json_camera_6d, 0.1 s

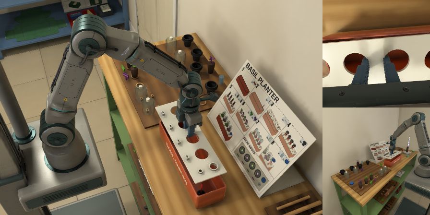R 99 83 1338, 2 69 72, 37 67 -65, 26. Base. Camera 1174, -1 -69 -73
{"arm": {"position": [0.099, 0.083, 1.338], "rotation": [0.930, -0.282, 0.237, 0.367, 0.666, -0.649], "gripper": 0.026}, "base": [0.000, 0.000, 0.000]}

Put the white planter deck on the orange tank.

{"arm": {"position": [0.099, 0.095, 1.348], "rotation": [0.933, -0.276, 0.232, 0.359, 0.669, -0.651], "gripper": 0.018}, "base": [0.000, 0.000, 0.000]}
